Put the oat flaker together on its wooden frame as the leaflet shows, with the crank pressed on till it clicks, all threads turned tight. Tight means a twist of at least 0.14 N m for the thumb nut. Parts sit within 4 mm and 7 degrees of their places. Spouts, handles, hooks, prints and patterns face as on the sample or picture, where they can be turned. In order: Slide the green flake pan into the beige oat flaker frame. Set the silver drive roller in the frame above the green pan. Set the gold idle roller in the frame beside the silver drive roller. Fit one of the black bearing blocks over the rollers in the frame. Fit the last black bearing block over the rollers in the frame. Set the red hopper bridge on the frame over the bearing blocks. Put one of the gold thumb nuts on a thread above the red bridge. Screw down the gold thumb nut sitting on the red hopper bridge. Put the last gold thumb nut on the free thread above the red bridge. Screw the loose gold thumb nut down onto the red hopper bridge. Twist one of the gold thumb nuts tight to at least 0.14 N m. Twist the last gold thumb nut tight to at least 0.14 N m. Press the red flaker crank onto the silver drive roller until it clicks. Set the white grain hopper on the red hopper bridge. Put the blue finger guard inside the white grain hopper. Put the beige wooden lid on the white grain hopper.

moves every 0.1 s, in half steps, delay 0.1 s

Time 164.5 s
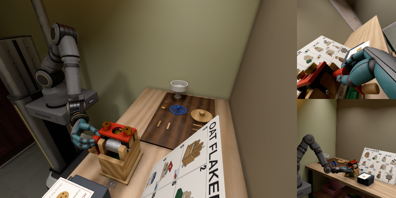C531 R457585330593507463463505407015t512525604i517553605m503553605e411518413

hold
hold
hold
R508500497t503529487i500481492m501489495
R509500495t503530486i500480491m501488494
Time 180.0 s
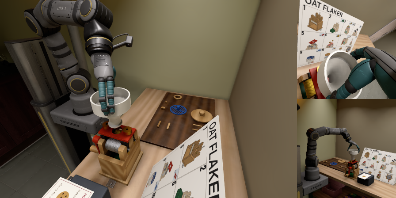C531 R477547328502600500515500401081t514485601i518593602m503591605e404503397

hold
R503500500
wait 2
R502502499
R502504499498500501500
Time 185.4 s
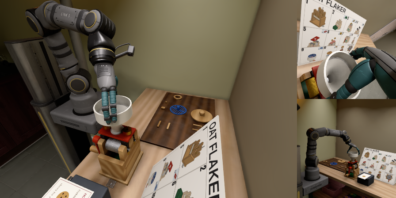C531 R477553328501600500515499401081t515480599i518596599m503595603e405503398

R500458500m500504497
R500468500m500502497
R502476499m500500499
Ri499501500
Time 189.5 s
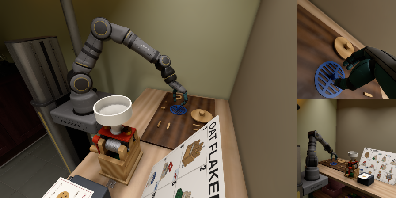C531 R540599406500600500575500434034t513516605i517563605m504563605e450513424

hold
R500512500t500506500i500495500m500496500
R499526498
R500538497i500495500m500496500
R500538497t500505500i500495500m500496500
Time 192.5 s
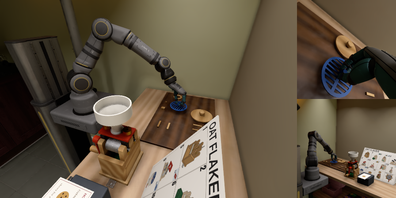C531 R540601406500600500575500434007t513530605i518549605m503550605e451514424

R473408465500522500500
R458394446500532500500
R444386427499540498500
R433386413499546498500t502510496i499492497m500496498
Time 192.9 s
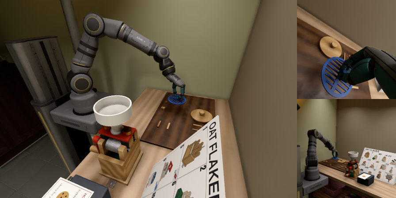C531 R534585400500600500564500423007t513530605i518549605m503550605e444509421

R422390403500548500500t502512496i499491497
R418394397498550501500
R415400394498550501500m501496498
R414406389498550501500
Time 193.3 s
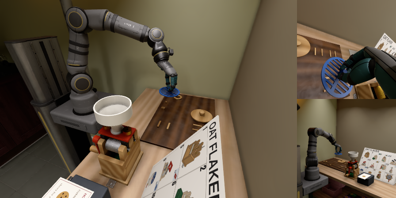C531 R521566383501600500540499408006t513530604i518549605m503549605e432504413

R412410386498550501500
R411416385498550501500
R407420383498550501500
R405426381498552501500
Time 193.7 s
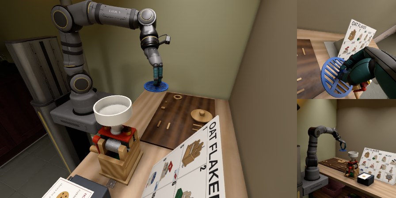C531 R506550364501600499511499401006t513530604i518549605m504549605e423502405

R404434380497552502500
R404444377497554502500
R408462381498552501500
R417484393498548501500
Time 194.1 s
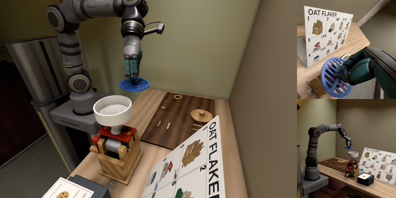C531 R489539342500600498479498402006t513530604i518548605m504549605e421502403

R436512418498532501500
R456532443498518501500t501511497i499492497
R475540468t501509497i499493497m500497499
R489534486t501508498i499494498
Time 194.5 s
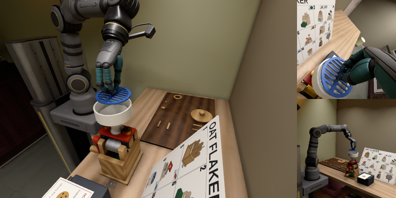C531 R478541329499600498461498408007t513530605i518548605m504549605e424502403

R499522496t501509497
hold
hold
hold
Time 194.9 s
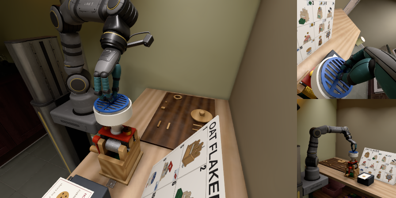C531 R477545328499600497461497408007t513530605i517549605m504549605e423502402

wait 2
R500500500499498498500
R500502500500494497500
R500502500499492496500
R500502500
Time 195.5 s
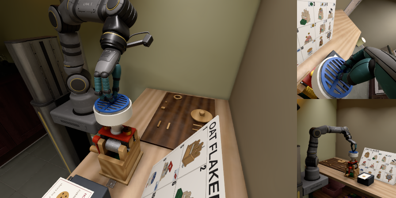C531 R477545328500600497462498407007t513530605i517549605m504549605e422502402

R502506499500496497500
R502512499
R502518499
R500522500
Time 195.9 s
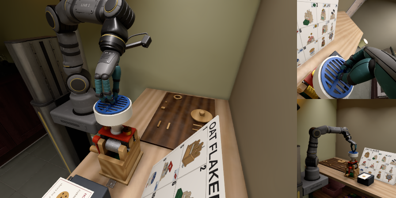C531 R477547328502600497465498406007t513530605i517549605m504549605e420502401

R500526500
R499530498
R500526497
R502520499t500508498
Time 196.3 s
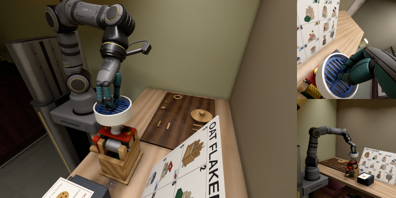C531 R477551328502600497465498406007t513530605i517549605m504549605e420502401

R502512499
hold
hold
hold
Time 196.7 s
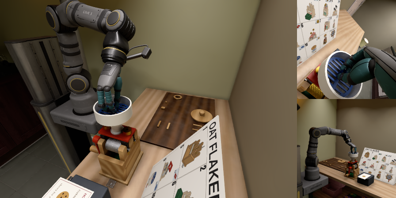C531 R477553328502600497465498406007t513529605i517549605m504549605e420502402

Rt500507498i500495498m500498499
R502502499t500502500i500498500m500499500
Rt500499500i500501500m500501500
Rt500499500i500501500m500501500
R502500499t500498500i500502500m500502500
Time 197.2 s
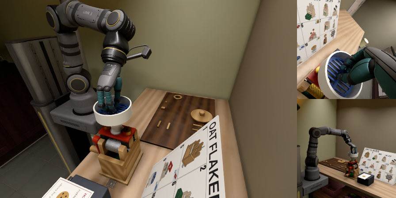C531 R477554328502600497465498406009t512528605i517550606m504550605e420502402

R502494499t500498500i500503500m500503500
R500474500t500494500i500506500m500506500
R504452502500498500500t500490499i500510499m500511500
R521438514500488500500t500486499i500514500m500515500
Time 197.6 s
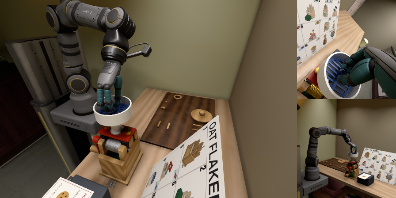C531 R477551328502600497465498406018t512524605i518554606m503555605e420502402

R547436532500476500500m500510500
R583460555501464502500
R608488574501456502500
R626518584501454502500
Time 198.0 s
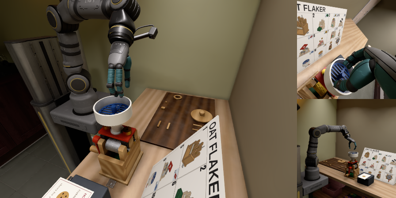C531 R487542335502600498479498402042t512512604i518566606m503567605e421502402

R629536588501454502500
R627550586500456500500e564512537
R625556586500458500500
R623562584500458500500
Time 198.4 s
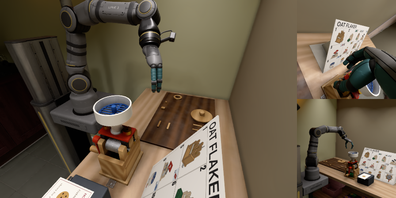C531 R509548350501600499507499400043t512511604i518567606m503567605e430503406

R622566582500460500500
R621572581503460500500
R618576581503462500500
R616580577502462499500
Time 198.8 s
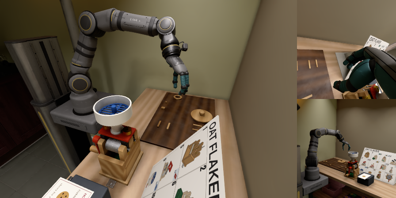C531 R531560365500600499531499405043t512511604i518567606m503567605e443508413

R614584576502464499500
R610590574500464500500
R606592572500466500500
R595592563502468499500
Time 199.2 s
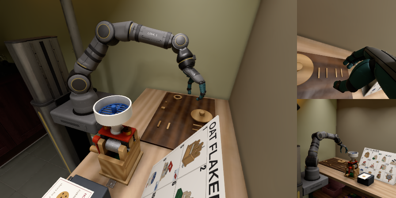C531 R548573377500600499549500413043t512511604i518567606m503567605e457517417

R580586552502474499500
R558576536502484499500
R538564523
R520550510
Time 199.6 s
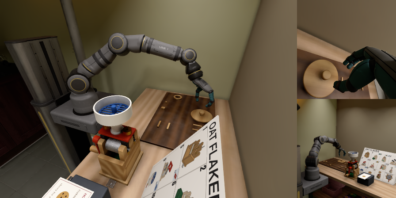C531 R564590388499600500563500423043t512511604i518567606m503567605e468529418

R510536503
R502520499
hold
hold
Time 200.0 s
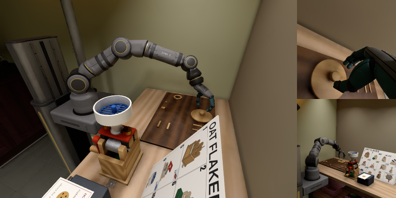C531 R566596390500600500563500423043t512511604i518567606m503567605e471533418

hold
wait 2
R500514497t501506500i500495500m500495500
R500528497
R500538497i500494500m500495500
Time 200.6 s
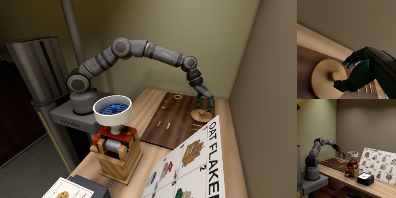C531 R566598389500600500563500423038t513514604i518564606m503564605e471533418

R499540498t500504500i500494500m500495500
R499532498500498500500t500504500i500494500m500495500
R499524498i500494500m500495500
Rt500503500i500494500m500495500
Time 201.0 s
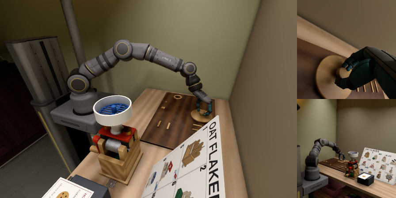C531 R566604389500600500564500423026t513519604i518557606m503558605e472536419

Rt500503500i500494500m500495500
Rt500499500i500499499m500495500
Rm500495500
Rt500506499i500495498m500500499
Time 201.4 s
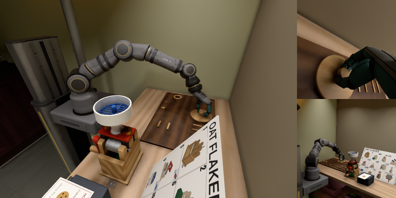C531 R566605389500600500564500423022t513519604i518554605m503553605e472536419

Rt501512498i500491498m500500499
R499492498t500510498i500493499
R499482498t501510498m500498499
R499468498i499492498
